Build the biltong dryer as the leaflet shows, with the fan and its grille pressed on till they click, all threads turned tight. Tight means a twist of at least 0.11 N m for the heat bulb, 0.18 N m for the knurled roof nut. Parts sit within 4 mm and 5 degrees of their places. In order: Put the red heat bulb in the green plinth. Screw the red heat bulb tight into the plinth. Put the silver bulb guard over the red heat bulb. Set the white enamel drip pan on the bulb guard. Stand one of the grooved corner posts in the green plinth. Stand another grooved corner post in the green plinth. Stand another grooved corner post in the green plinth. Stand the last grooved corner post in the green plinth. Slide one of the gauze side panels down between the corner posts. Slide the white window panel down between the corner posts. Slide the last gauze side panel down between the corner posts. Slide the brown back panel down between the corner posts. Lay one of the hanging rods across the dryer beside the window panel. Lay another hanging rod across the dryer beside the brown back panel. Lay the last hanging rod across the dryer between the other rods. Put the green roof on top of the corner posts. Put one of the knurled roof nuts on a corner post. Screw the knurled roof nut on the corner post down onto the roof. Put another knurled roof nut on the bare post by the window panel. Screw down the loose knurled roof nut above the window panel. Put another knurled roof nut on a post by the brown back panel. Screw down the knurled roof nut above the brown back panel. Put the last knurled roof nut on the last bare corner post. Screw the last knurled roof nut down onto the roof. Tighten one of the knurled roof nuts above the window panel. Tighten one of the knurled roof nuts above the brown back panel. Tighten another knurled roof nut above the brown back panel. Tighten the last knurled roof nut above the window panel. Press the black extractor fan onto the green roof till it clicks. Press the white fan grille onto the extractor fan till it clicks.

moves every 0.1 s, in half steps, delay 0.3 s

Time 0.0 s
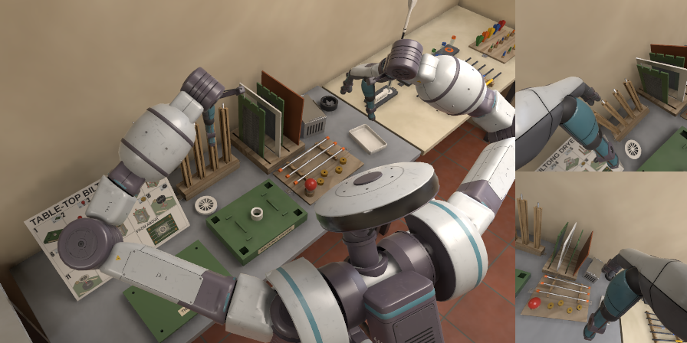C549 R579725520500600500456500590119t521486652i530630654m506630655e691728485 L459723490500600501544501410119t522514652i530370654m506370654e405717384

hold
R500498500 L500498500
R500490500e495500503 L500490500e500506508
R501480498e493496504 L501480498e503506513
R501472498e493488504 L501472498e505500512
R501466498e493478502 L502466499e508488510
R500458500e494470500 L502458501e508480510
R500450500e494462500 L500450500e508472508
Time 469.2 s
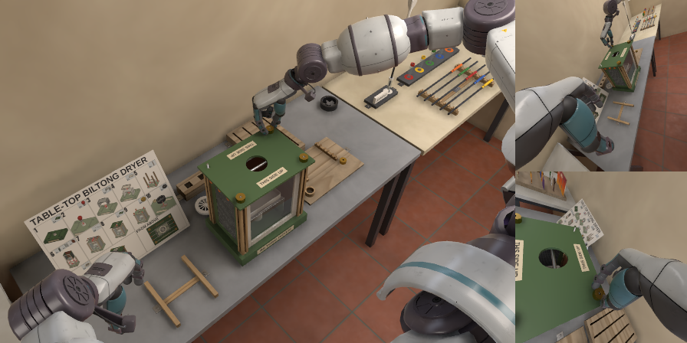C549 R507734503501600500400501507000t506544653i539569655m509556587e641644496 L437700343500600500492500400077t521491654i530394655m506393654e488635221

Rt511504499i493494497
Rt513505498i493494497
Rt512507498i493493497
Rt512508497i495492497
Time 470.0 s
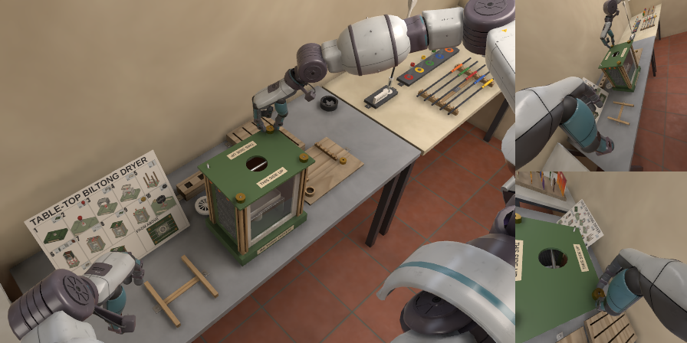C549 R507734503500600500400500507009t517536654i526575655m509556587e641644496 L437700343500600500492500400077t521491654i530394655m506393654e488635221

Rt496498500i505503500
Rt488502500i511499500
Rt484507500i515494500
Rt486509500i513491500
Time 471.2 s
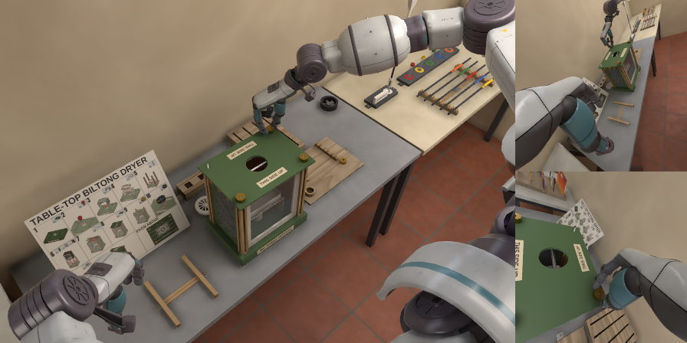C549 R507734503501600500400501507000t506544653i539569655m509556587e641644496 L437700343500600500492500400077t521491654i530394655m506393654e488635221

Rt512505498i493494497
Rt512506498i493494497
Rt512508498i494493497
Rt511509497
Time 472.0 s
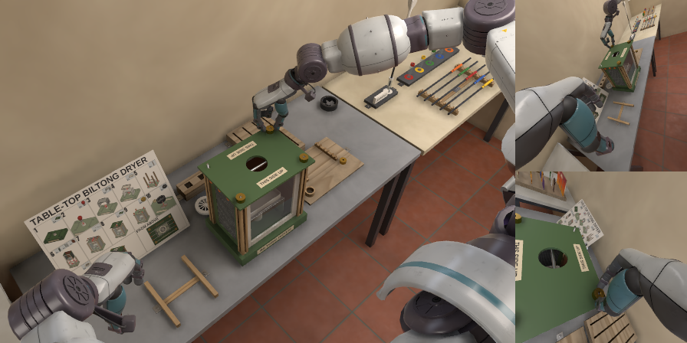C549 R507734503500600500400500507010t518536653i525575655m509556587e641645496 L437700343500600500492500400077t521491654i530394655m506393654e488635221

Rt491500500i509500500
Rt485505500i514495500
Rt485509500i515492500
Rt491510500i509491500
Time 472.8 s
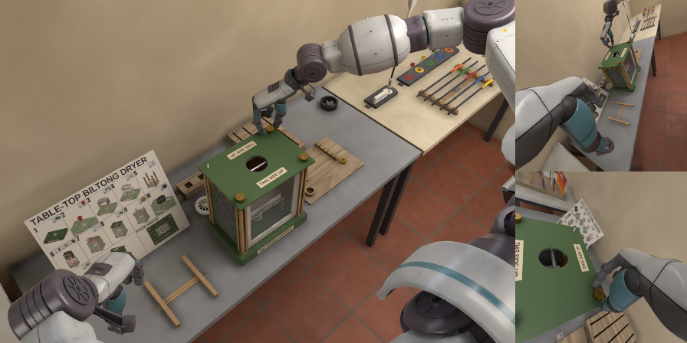C549 R507734503501600500400501507006t503539654i541573655m509556587e641644496 L437700343500600500492500400077t521491654i530394655m506393654e488635221

Rt509504500i495494498
Rt510504499i495494497
Rt511504499i494495497
Rt512505499i493495497
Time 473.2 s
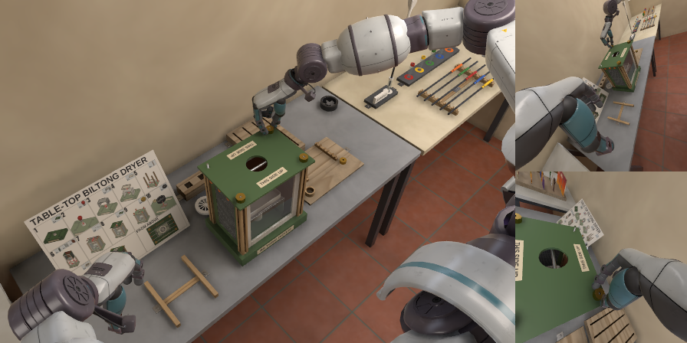C549 R507734503501600500400501507000t506544653i538569655m509556587e641644496 L437700343500600500492500400077t521491654i530394655m506393654e488635221

Rt513506498i493494497
Rt512507498i493493497
Rt511508497i494492497
Rt509510497
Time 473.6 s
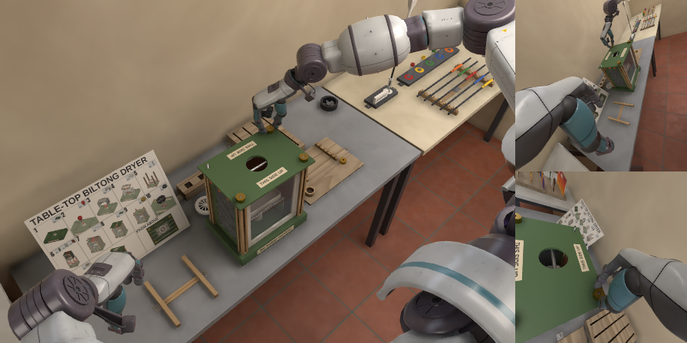C549 R507734503501600500400501507005t511539653i533573655m509556587e641644496 L437700343500600500492500400077t521491654i530394655m506393654e488635221

Rt504498500i498502500
Rt501496500i499505500
Rt500496500i501505500
Rt494498500i506502500
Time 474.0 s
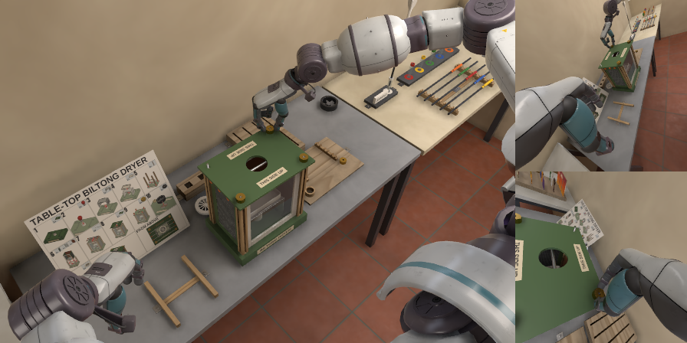C549 R507734503500600500400500507010t520535653i524575655m509556587e641645496 L437700343500600500492500400077t521491654i530394655m506393654e488635221

Rt487503499i512498500
Rt484508500i515493500
Rt488510500i512491500
Rt496510500i504491499
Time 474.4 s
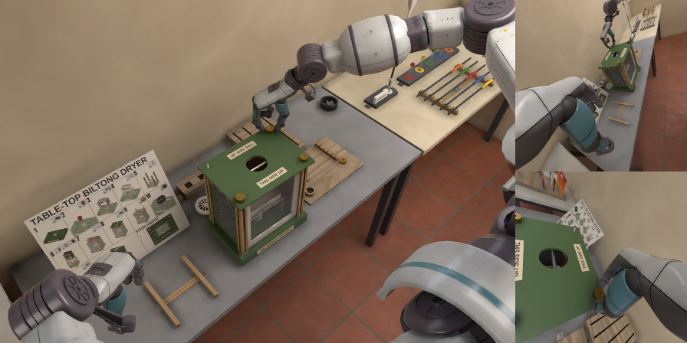C549 R507734503500600500400500507016t519531653i526580655m509556587e641644496 L437700343500600500492500400077t521491654i530394655m506393654e488635221

R500502500t504510499i497490498
Rt508510499i493490497
Rt509505500i494493498
Rt509504500
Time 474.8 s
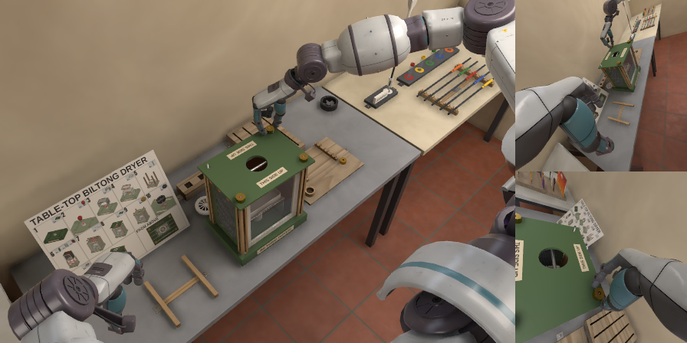C549 R507734503501600500400501507003t503541653i541571655m509556587e641644496 L437700343500600500492500400077t521491654i530394655m506393654e488635221

Rt510504500i495494498
Rt510504499i494494497
Rt512505498i494495497
Rt512506498i493494497
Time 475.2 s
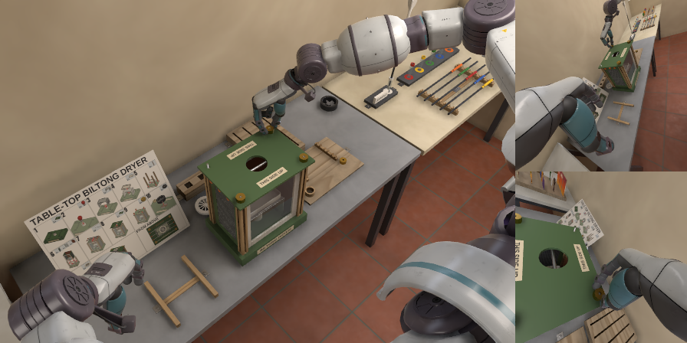C549 R507734503500600500400500507000t507543653i537570655m509556587e641644496 L437700343500600500492500400077t521491654i530394655m506393654e488635221

Rt512507498i493493497
Rt511508497i494492497
Rt510510497i496492497
Rt504500499i497502500
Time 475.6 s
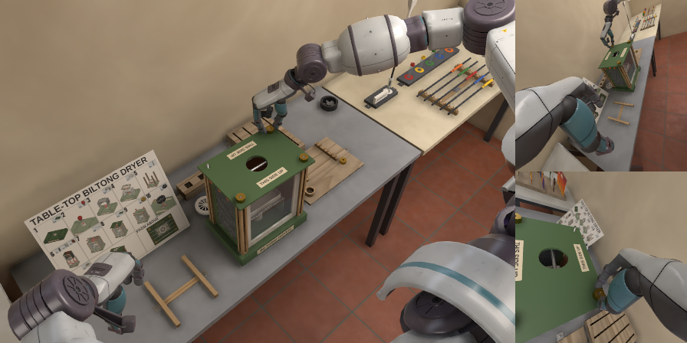C549 R507735503500600500400500507007t512538653i532573655m509556587e641645496 L437700343500600500492500400077t521491654i530394655m506393654e488635221

Rt503497500i499505500
Rt501496500i500506500
Rt497498500i504504500
Rt490501500i510500500
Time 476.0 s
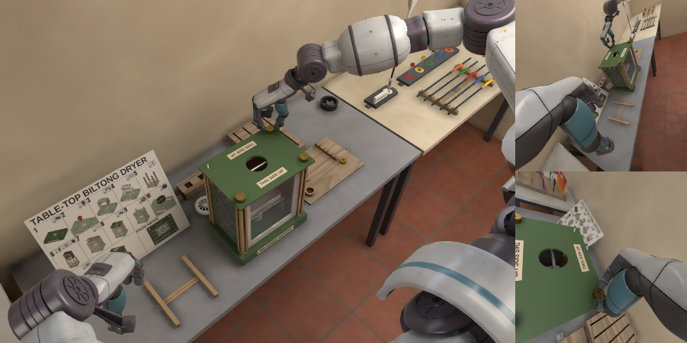C549 R507734503500600500400500507011t519534653i524575655m509556587e641645496 L437700343500600500492500400077t521491654i530394655m506393654e488635221

Rt485506500i515495501
Rt485509500i513492500
Rt492509500i507491500
Rt501510500i499491499
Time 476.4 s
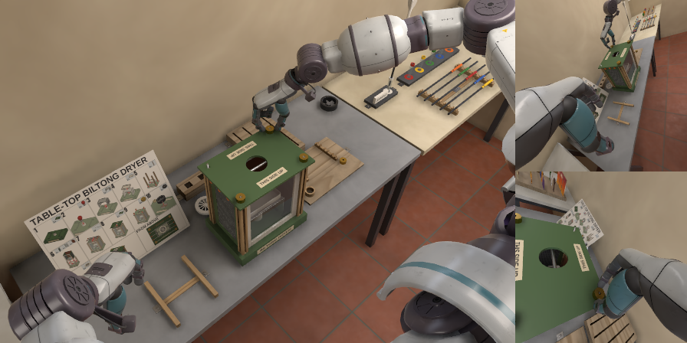C549 R507734503500600500400500507016t517532653i528580655m509556587e641645496 L437700343500600500492500400077t521491654i530394655m506393654e488635221

Rt508511499i495490498
Rt509510499i494490497
Rt509505500i495493498
Rt510504500i495494498
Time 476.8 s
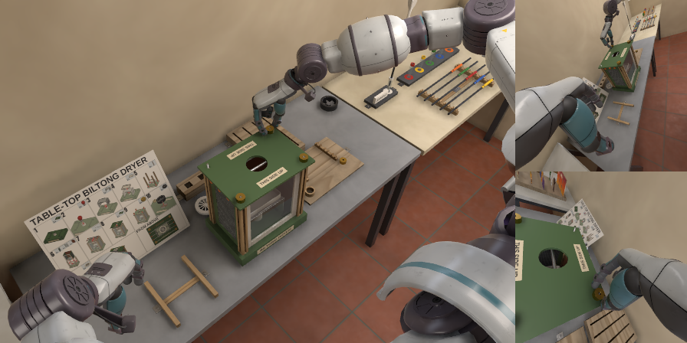C549 R507734503500600500400500507001t504542653i540570655m509556587e641644496 L437700343500600500492500400077t521491654i530394655m506393654e488635221

Rt510504499i494494497
Rt511504499i493495497
Rt512505498i493494497
Rt513506498i493494497
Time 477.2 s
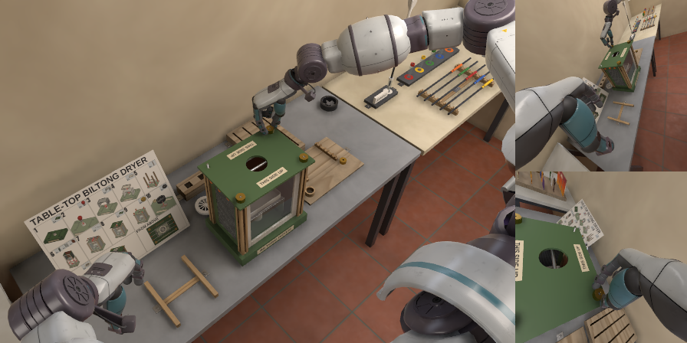C549 R507734503500600500400500507000t507543653i537570656m509556587e641645496 L437700343500600500492500400077t521491654i530394655m506393654e488635221

Rt512508498i494493497
Rt511509497i495492497
Rt509510497i497492497
Rt504498499i498503500
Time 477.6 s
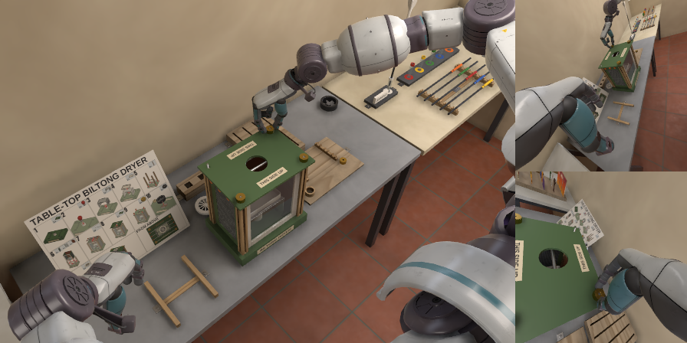C549 R507734503500600500400500507008t513537653i530573655m509556587e641645496 L437700343500600500492500400077t521491654i530394655m506393654e488635221

Rt502496500i500506500
Rt499497500i502505500
Rt492499500i507502500
Rt486504500i513497500
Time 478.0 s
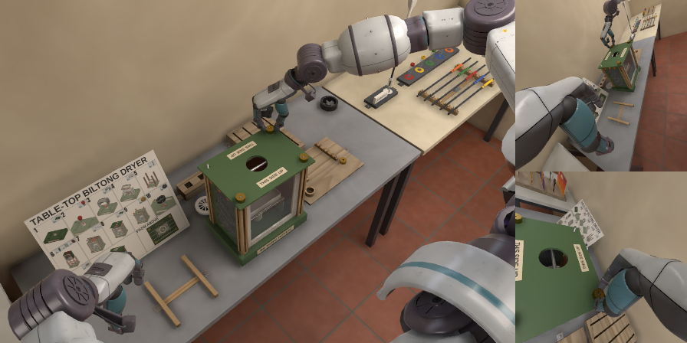C549 R507734503500600500400500507011t520534653i524575655m509556587e641645496 L437700343500600500492500400077t521491654i530394655m506393654e488635221

Rt484509500i515493500
Rt489510500i510492500
Rt498510500i503492500
Rt506510499i496490498
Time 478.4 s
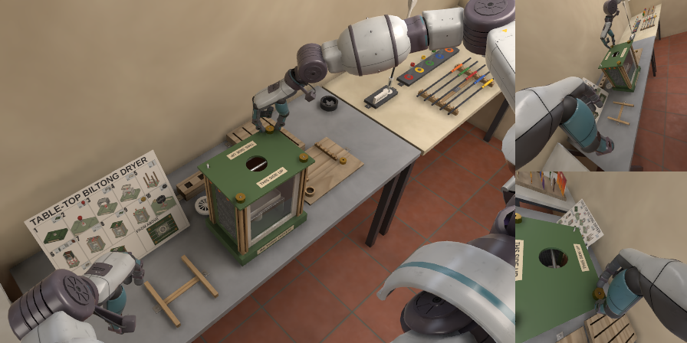C549 R507735503500600500400500507015t513532653i531579655m509556587e641645496 L437700343500600500492500400077t521491654i530394655m506393654e488635221

Rt509510499i493489497
Rt509505500i495493498
Rt509504500i495494498
Rt510504500i495494498
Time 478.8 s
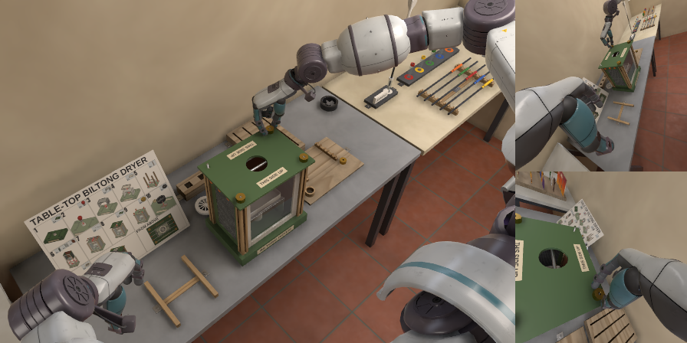C549 R507734503500600500400500507000t504543653i541570655m509556587e641644496 L437700343500600500492500400077t521491654i530394655m506393654e488635221

Rt511504499i494495497
Rt512505498i493495497
Rt513506498i493494497
Rt512507498i493493497
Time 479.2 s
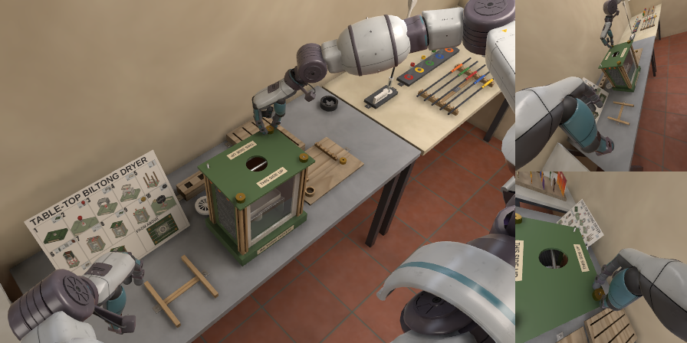C549 R507734503500600500400500507001t507542653i537570655m509556587e641645496 L437700343500600500492500400077t521491654i530394655m506393654e488635221

Rt511509497
Rt510510497i496492497
Rt505499499i497502500
Rt503497500i499505500
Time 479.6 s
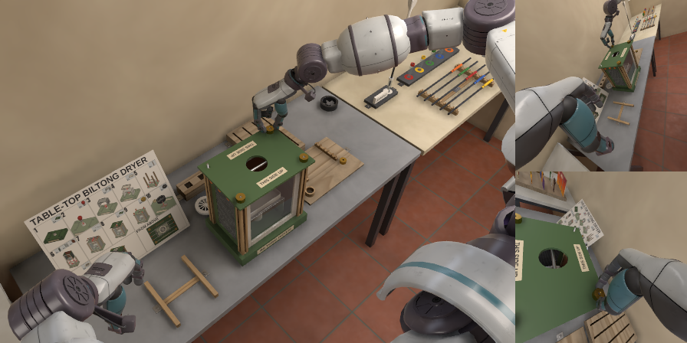C549 R507734503500600500400500507008t515536654i528574655m509556587e641645496 L437700343500600500492500400077t521491654i530394655m506393654e488635221

Rt501496500i501505500
Rt495498500i505503500
Rt488502500i511499500
Rt484507500i514494500
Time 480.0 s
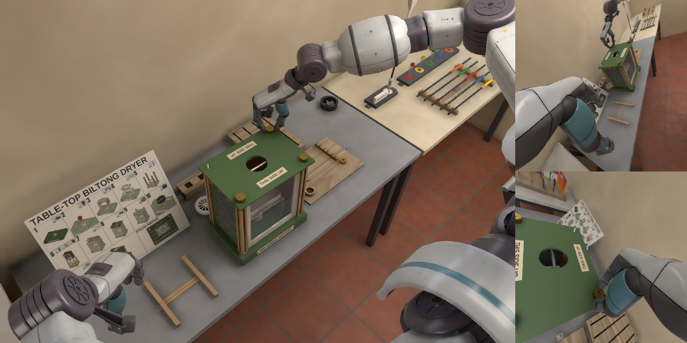C549 R507734503500600500400500507013t521533653i524577655m509556587e641645496 L437700343500600500492500400077t521491654i530394655m506393654e488635221

Rt486509500i513492500
Rt494509500i505492500
Rt503510500i498491499
Rt509511499i494490498
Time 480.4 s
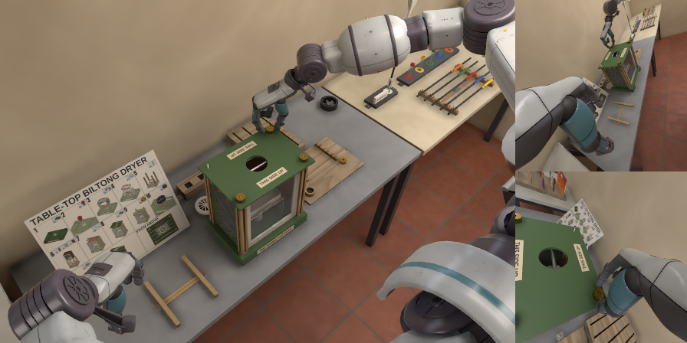C549 R507735503500600500400500507012t510534653i535577655m509556587e641645496 L437700343500600500492500400077t521491654i530394655m506393654e488635221

Rt510506500
Ri495494498
Rt509504499i495494497
Rt510504499i494495497
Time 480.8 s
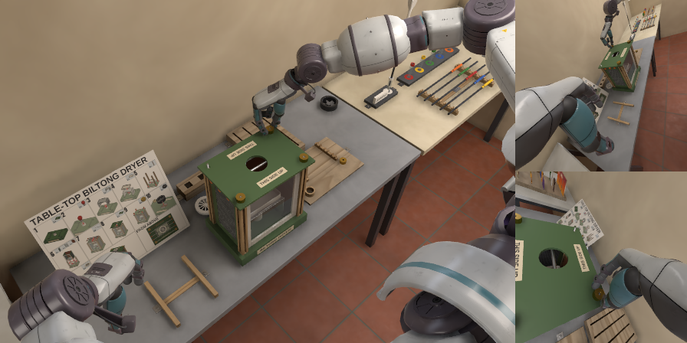C549 R507734502500600500400500507000t505544653i539569655m509556587e641644496 L437700343500600500492500400077t521491654i530394655m506393654e488635221

Rt511505498i494495497
Rt512506498i493494497
Rt512507498i493494497
Rt512508498i494493497
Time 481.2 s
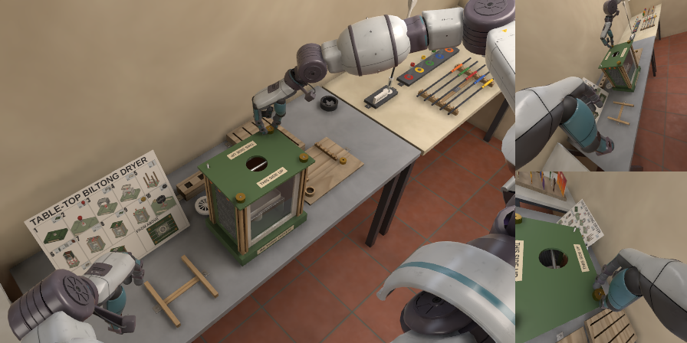C549 R507734503500600500400500507002t508541653i536571655m509556587e641645496 L437700343500600500492500400077t521491654i530394655m506393654e488635221

Rt511509497i496492497
Rt505500499i496502500
Rt503498499i498504500
Rt501496500i499506500
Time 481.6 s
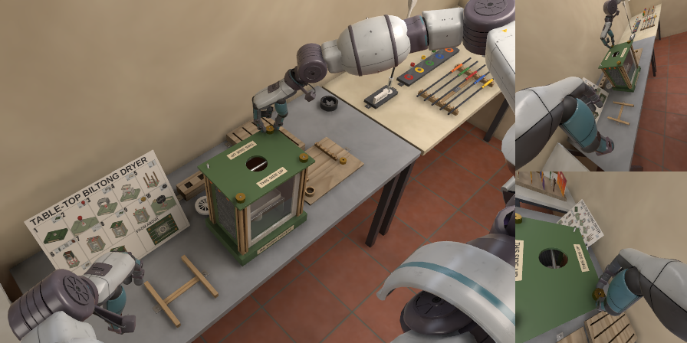C549 R507734503500600500400500507009t516536654i527574655m509556587e641645496 L437700343500600500492500400077t521491654i530394655m506393654e488635221

Rt498497500i503504500
Rt492500500i509501500
Rt486505500i514496500
Rt485509500i514492500
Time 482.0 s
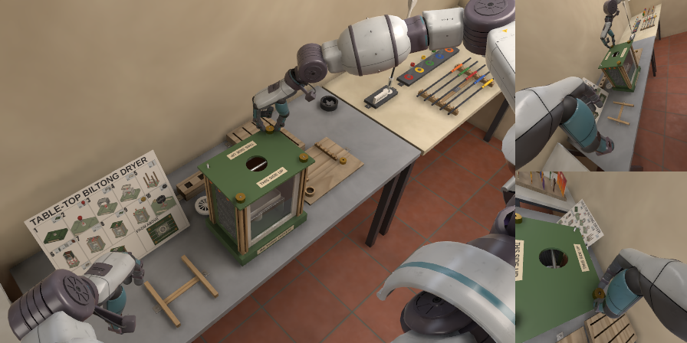C549 R507734503500600500400500507014t520533653i524578655m509556587e641645496 L437700343500600500492500400077t521491654i530394655m506393654e488635221

Rt490510500i508491500
Rt499510500i501491500
R500502500t506510499i495490498
Rt509510499i494490497
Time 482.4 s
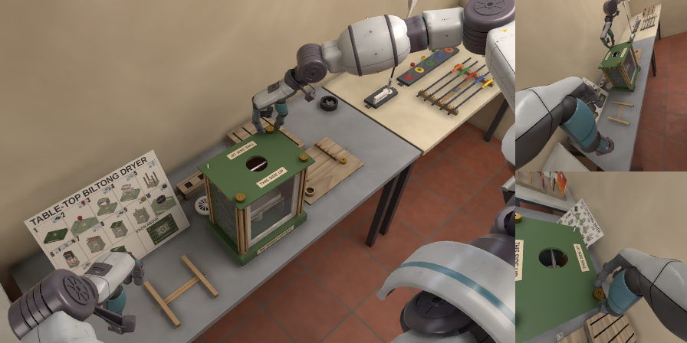C549 R507734503500600500400500507010t507535653i538576655m509556587e641644496 L437700343500600500492500400077t521491654i530394655m506393654e488635221

Rt509505500i495493498
Rt509504500i495494498
Rt510503499i494495497
Rt511504499i494495497
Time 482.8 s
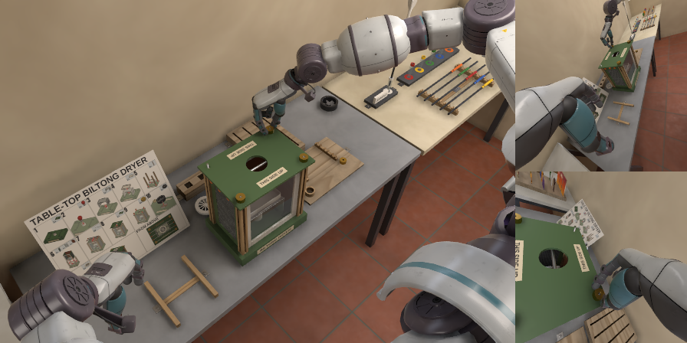C549 R507734502500600500400500507000t505544653i539568655m509556587e641645496 L437700343500600500492500400077t521491654i530394655m506393654e488635221

Rt512505499i493495497
Rt513506498i494494497
Rt513507498i494493497
Rt512509497i495492497
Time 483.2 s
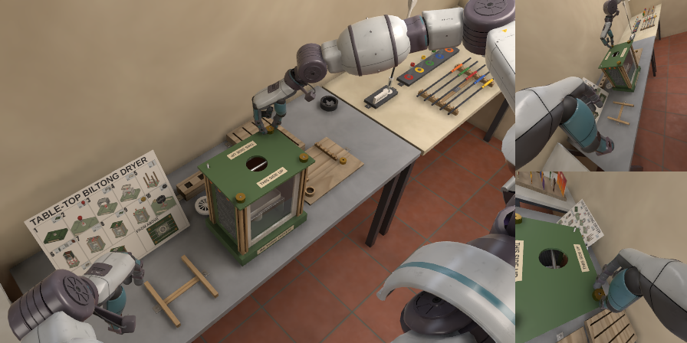C549 R507735503500600500400500507003t508540653i534571655m509556587e641645496 L437700343500600500492500400077t521491654i530394655m506393654e488635221

hold
Rt504499499i497503500
Rt502496499i499506500
Rt500496500i500506500
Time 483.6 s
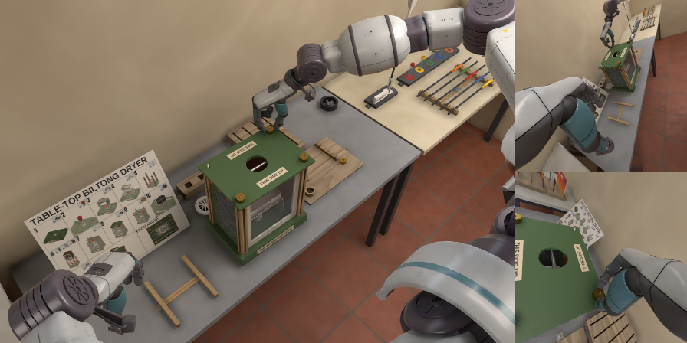C549 R507734503500600500400500507010t517535653i527575655m509556587e641645496 L437700343500600500492500400077t521491654i530394655m506393654e488635221

Rt494499500i506503500
Rt488503500i512498500
Rt484508500i515493500
Rt488510500i511491500
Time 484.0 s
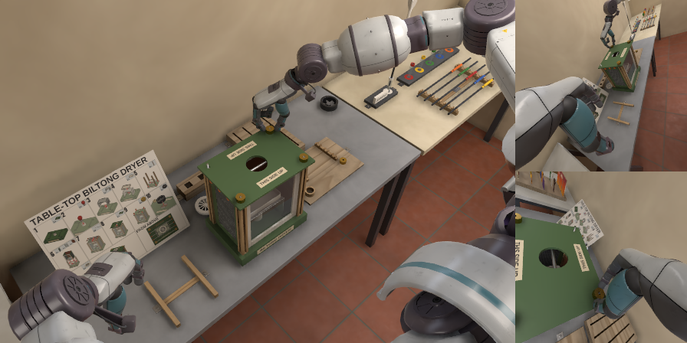C549 R507735503500600500400500507015t520532653i524578655m509556587e641645496 L437700343500600500492500400077t521491654i530394655m506393654e488635221

Rt496510500i504492500
Rt504510500i497491499
Rt509510500i494490498
Rt509505500i495493498
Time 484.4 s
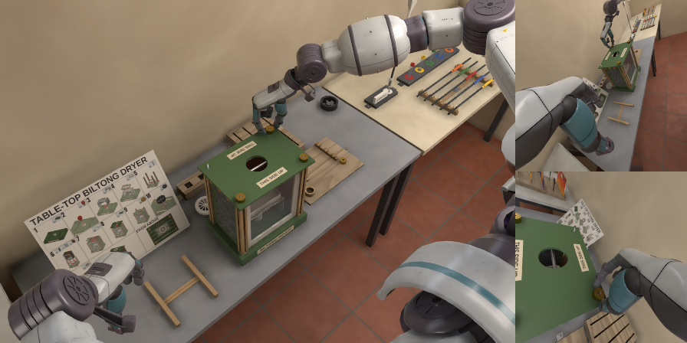C549 R507735503500600500400500507007t504537653i540573655m509556587e641645496 L437700343500600500492500400077t521491654i530394655m506393654e488635221

Rt509504500i495494498
Rt510504499i495494497
Rt510504499i494495497
Rt512505498i494495497
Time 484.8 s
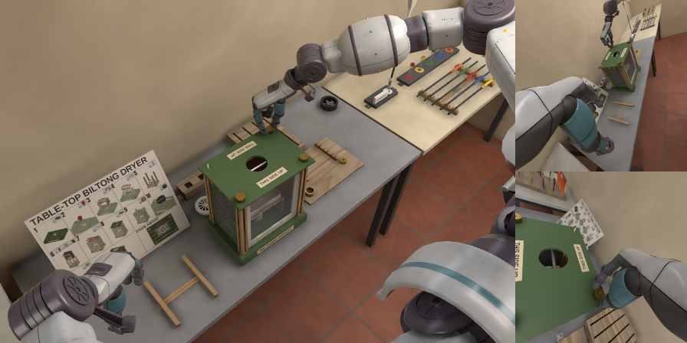C549 R507734502500600500400500507000t506544653i538569655m509556587e641644496 L437700343500600500492500400077t521491654i530394655m506393654e488635221

Rt512505498i493494497
Rt512507498i493494497
Rt512508498i494493497
hold
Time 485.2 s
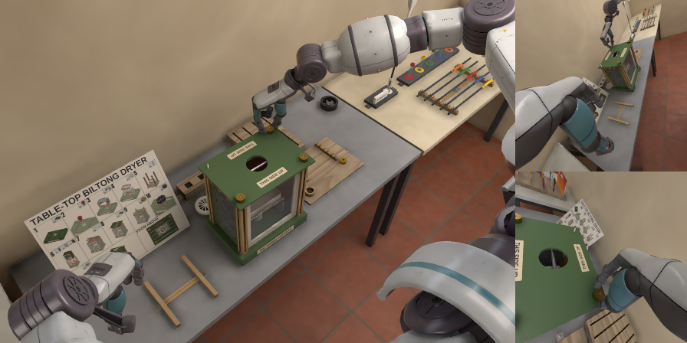C549 R507735503500600500400500507004t510540653i534572655m509556587e641645496 L437700343500600500492500400077t521491654i530394655m506393654e488635221

Rt505500499i497502500
Rt503497499i498505500
Rt502496499i499506500
Rt497498500i503504500
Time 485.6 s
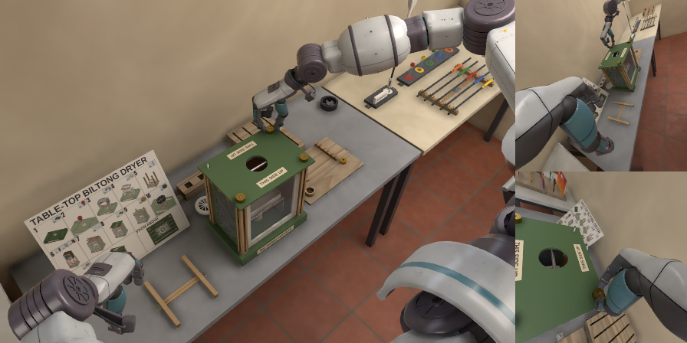C549 R507735503500600500400500507010t518535654i525575655m509556587e641645496 L437700343500600500492500400077t521491654i530394655m506393654e488635221

Rt490501500i510500500
Rt485506500i515495500
Rt485509500i514492500
Rt492509500i507492500
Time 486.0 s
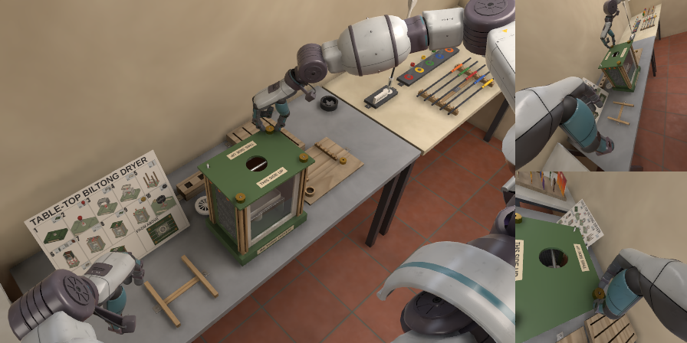C549 R507735503500600500400500507016t520532653i525579654m509556587e641645496 L437700343500600500492500400077t521491654i530394655m506393654e488635221

Rt501510500i499491499
Rt508511499i495490498
Rt509510500i494490498
Rt509505500i495493498
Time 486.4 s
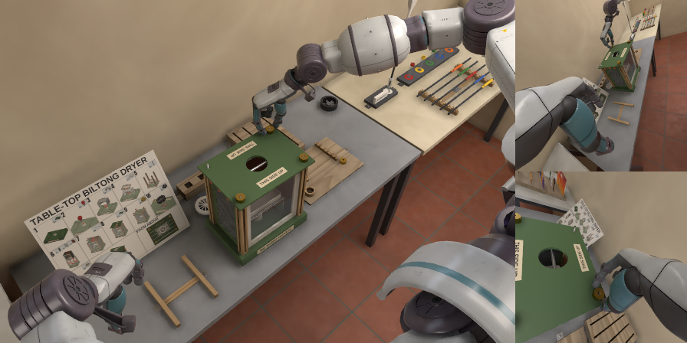C549 R507735503500600500400500507005t503539653i541572655m509556587e641644496 L437700343500600500492500400077t521491654i530394655m506393654e488635221

Rt509504500i495494498
Rt510504499i494495497
Rt512504499i494495497
Rt512505498i493495497
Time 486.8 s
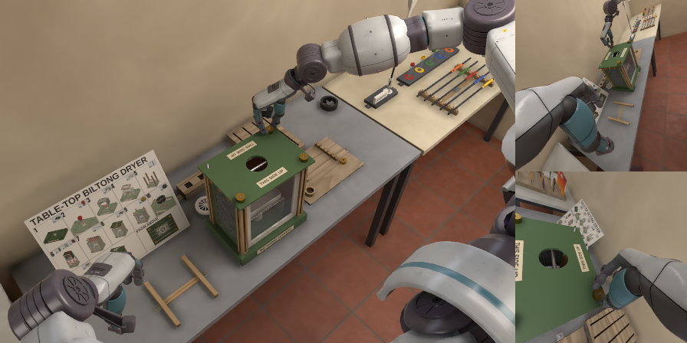C549 R507734503500600500400500507000t506544653i538569655m509556587e641644496 L437700343500600500492500400077t521491654i530394655m506393654e488635221

Rt513506498i494494497
Rt512508497i494493497
Rt511509497i495492497
hold
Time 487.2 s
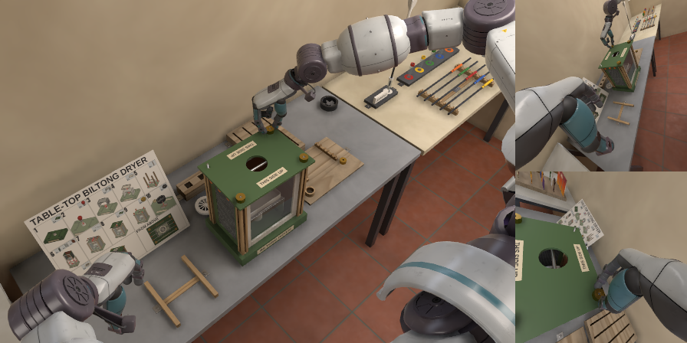C549 R507735503500600500400500507006t511539653i532573655m509556587e641645496 L437700343500600500492500400077t521491654i530394655m506393654e488635221

Rt504498500i497504500
Rt502496500i499506500
Rt500497500i502506501
R500502500t493499500i507502501
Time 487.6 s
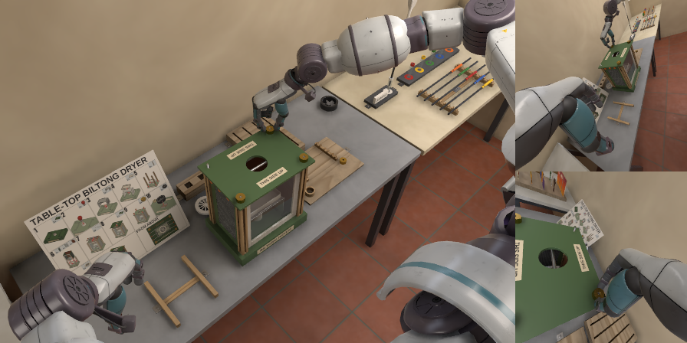C549 R507735503500600500400500507010t519535653i525574655m509556587e641645496 L437700343500600500492500400077t521491654i530394655m506393654e488635221

Rt486504500i513497501
Rt484509500i515493500
Rt489510500i510492500
Rt498510500i503492499
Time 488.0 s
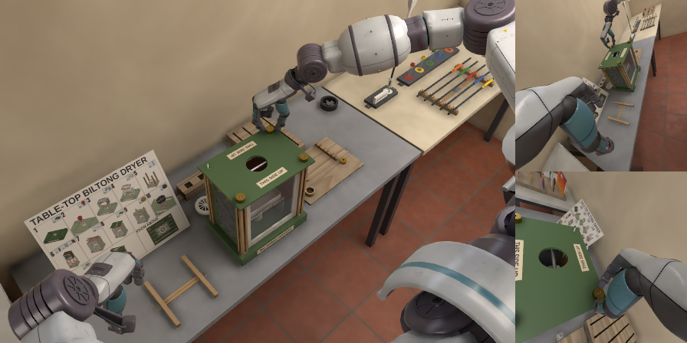C549 R507734503500600500400500507016t518531653i527579655m509556587e641645496 L437700343500600500492500400077t521491654i530394655m506393654e488635221

Rt506510499i496491498
Rt509510499i494490497
Rt509505500i495493498
Rt509504500i495494498
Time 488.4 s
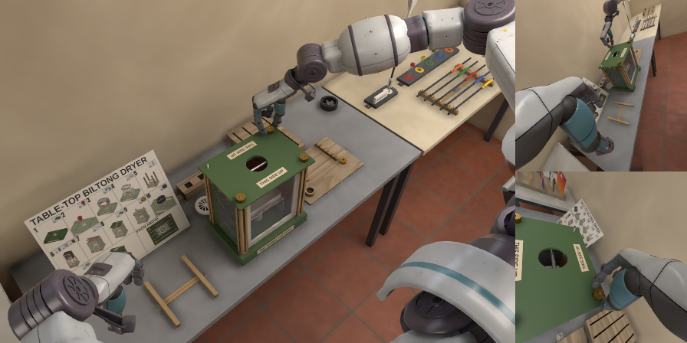C549 R507734503500600500400500507002t503541653i541571655m509556587e641645496 L437700343500600500492500400077t521491654i530394655m506393654e488635221

Rt510503500i495494498
Rt511504499i494495497
Rt512504498i493495497
Rt513505498i493494497
